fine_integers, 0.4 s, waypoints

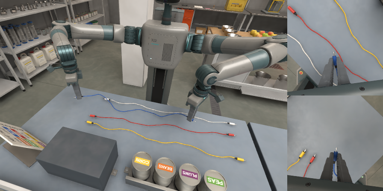R 557 -395 92, 0 0 -100, -86 -50 0, 10. L 544 233 90, -1 0 -100, 86 -51 -1, 10. Base. Camera 1096 88 649, -75 -15 -64, -23 97 5
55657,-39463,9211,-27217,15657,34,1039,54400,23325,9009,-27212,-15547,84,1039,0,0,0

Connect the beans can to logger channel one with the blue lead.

63909,-24243,10358,-30409,7793,-60,0,63325,18107,10351,-30358,-7936,9,38,-14,-16,-1
